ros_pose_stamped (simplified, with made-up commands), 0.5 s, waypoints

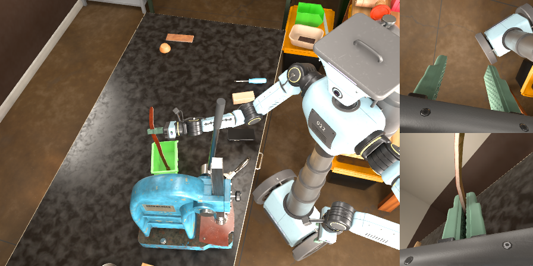R 680 -454 244, 90 -43 -1, -34 -70 -63, 3. L 335 303 287, 7 -8 -99, -71 -70 1, 51. Camera 797 441 1537, -20 -50 -84, -87 48 -8
right_pose: {position: {x: 0.6798, y: -0.4538, z: 0.2440}, orientation: {x: -0.600, y: 0.381, z: -0.699, w: 0.082}}
right_gripper: {position: 0.0032}
left_pose: {position: {x: 0.3353, y: 0.3031, z: 0.2874}, orientation: {x: 0.922, y: -0.384, z: 0.048, w: 0.025}}
left_gripper: {position: 0.0508}

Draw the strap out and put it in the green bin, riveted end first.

right_pose: {position: {x: 0.6483, y: -0.4886, z: 0.1912}, orientation: {x: -0.556, y: 0.441, z: -0.688, w: 0.154}}
right_gripper: {position: 0.0000}
left_pose: {position: {x: 0.3352, y: 0.3029, z: 0.2875}, orientation: {x: 0.922, y: -0.384, z: 0.048, w: 0.025}}
